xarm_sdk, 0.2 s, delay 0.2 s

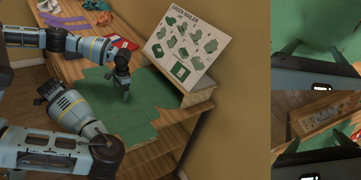R 370 -29 66, 35 31 -88, 2 94 34, 110. L 639 44 15, 0 0 -100, 2 100 0, 110. Base. Camera 226 -678 747, 44 62 -65, 86 -49 12
right.set_servo_cartesian([370.0, -29.2, 65.8, 159.0, 19.0, 171.9])
right.set_gripper_position(850)
left.set_servo_cartesian([639.3, 44.0, 14.9, 180.0, 0.0, 178.9])
left.set_gripper_position(848)
base.move(0.0, 0.0, 0.0)

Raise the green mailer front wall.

right.set_servo_cartesian([371.1, -29.7, 40.4, 158.8, 18.8, 171.8])
right.set_gripper_position(376)
left.set_servo_cartesian([626.0, 43.9, 4.9, 179.3, -0.1, 179.1])
left.set_gripper_position(850)
base.move(0.0, 0.1, 0.0)
